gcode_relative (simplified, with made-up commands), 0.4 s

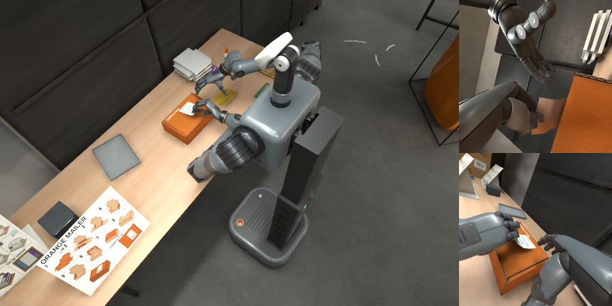R 515 -141 1029, -3 24 -97, 79 60 12, 96, tips 16 -29 114, 31 121 114, 6 123 115, -20 122 111. L 511 -18 1023, 77 51 -39, -58 31 -76, 0, tips 24 -45 122, 24 -56 125, 6 -52 123, -13 -48 121. Base. Camera -260 629 2237, 34 -39 -86, -79 -61 -4

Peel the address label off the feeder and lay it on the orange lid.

T2 G91 G1 X-1.0 Y0.0 Z-0.7 A0.0 B0.0 C0.0 S0.5
